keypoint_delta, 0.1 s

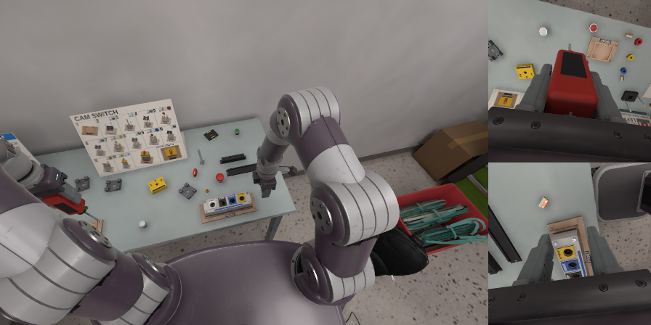R 77 733 382, 0 100 1, 17 1 -99, 46. L -501 551 251, 0 100 1, -97 0 -26, 46. Base. Camera 891, 0 82 57, 100 0 0

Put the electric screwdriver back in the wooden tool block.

R500500500 L501499500509500503489500497 B500500500
